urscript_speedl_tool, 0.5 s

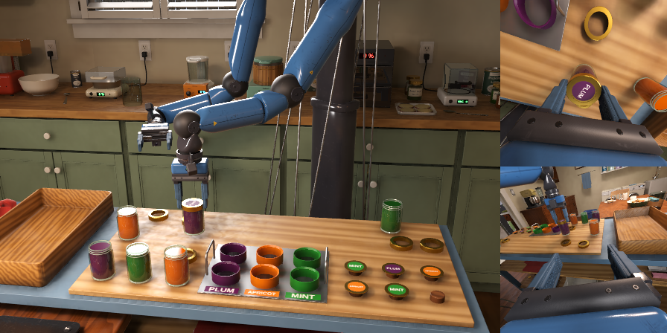R -336 572 1716, 10 18 -98, -99 0 -10, 86. L -168 608 1325, 0 100 0, -100 0 2, 59. Base. Camera 731, -1 36 93, 100 2 0

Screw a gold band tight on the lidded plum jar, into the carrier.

speedl(in_tool([-0.002, -0.111, 0.220, 0.00, 0.00, 0.00]), a=5) # right
rq_move(22) # right
speedl(in_tool([-0.039, -0.011, -0.022, 0.00, 0.00, -1.26]), a=5) # left
rq_move(122) # left
set_base([0.000, 0.000, 0.000])
